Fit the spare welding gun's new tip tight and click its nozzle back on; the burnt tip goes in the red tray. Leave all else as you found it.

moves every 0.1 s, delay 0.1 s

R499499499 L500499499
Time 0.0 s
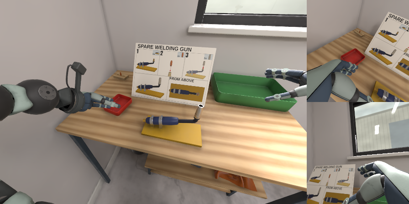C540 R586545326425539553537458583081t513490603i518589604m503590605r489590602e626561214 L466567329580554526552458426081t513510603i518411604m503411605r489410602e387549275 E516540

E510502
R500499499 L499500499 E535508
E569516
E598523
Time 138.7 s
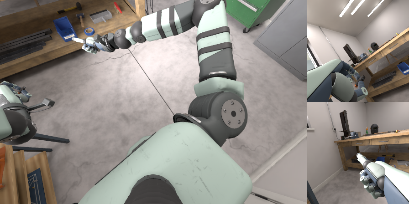C566 R425598351429551452441493580000t555580567i519534550m505531548r490529545e540551347 L384594304464571561563567460001t515471591i516454591m505462553r491464547e432512246 E460566

R501495499 L500495499e500497501
hold
R500498499
hold
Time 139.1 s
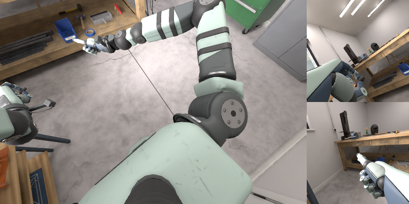C566 R425598351429551452441493580000t555580567i519534550m505531548r490529545e540551347 L384594304464571561563567460000t514471590i516454592m505462553r491464547e432512246 E460566

hold
hold
L501498499
R501495499e499497500 L501495499e500497501
R501490499e499491500 L501490499e500492501
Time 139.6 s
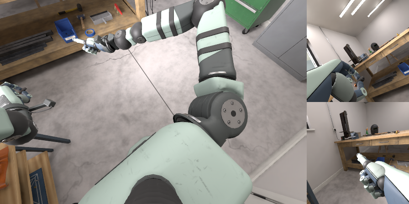C566 R425598351429551452441493580000t555580567i519534550m505531548r490529545e540551347 L384594304464571561563567460000t514471590i516454592m505462553r491464547e432512246 E460566

R500484498e498486500 L501485499e499487501
R500480498e498482500 L500481499e500482501
R500476499e499478500 L500476499e501478500
R500472499e499476499 L500472499e503475498
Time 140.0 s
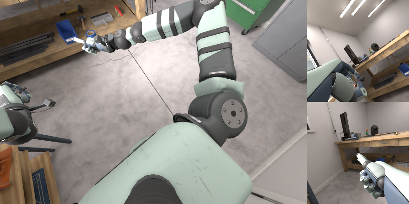C566 R425598351429551452441493580000t555580567i519534550m505531548r490529545e540549346 L384594304464571561563567460000t514471590i516454592m505462553r491464547e432510246 E460566

R500472499e499476499 L501473499e503476498
R500477498e499479500 L501478498e500480501
R500478499e498479500 L501479499e500480501
R500479499e498480500 L500480499t501494498e499481501
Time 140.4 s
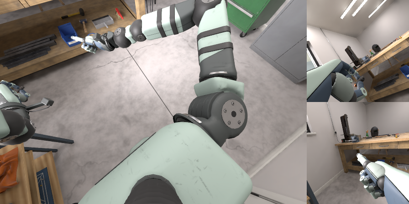C566 R425596351429551452441493580000t555580567i519534550m505531548r490529545e540550346 L384592304464571561563567460000t514471590i516454592m505462553r491464547e433511245 E460566

R500479499e499481500 L500480499e499481502
R501479498e499481500 L501479498e499480502
R501478499e499479500 L501477499e500479501
R500478499e498479500 L501478499e499480501
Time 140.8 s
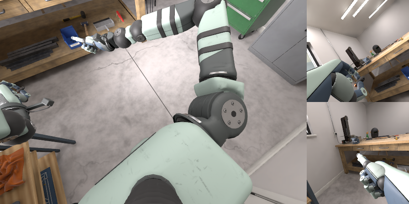C566 R425596351429551452441493580000t555580567i519534550m505531548r490529545e541549346 L384592304464571561563567460000t514471590i516454592m505462553r491464547e433509245 E460566

R500478499e498479500 L500478499e499480501
R500477498e498479500 L500478499e500480501
R500478498e498480500 L500479499e499481502
R500479499e498480500 L501480498e499481502
